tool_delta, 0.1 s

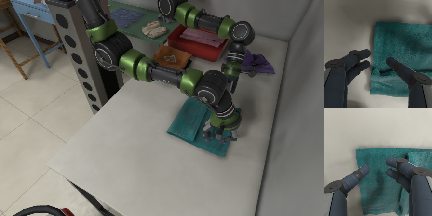R 195 590 366, -3 100 1, -93 -4 37, 28, tips 0 -23 145, 12 22 146, -12 22 146. L 283 570 579, 12 99 -5, -50 1 -87, 28, tips 0 23 146, 12 -22 147, -12 -22 147. Base. Camera 659, 0 76 65, 100 0 0

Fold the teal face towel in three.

R501497501501500500501t500500500i500500500m500500500 L506497499499508548499t500500500i500500500m500500500 B500500500
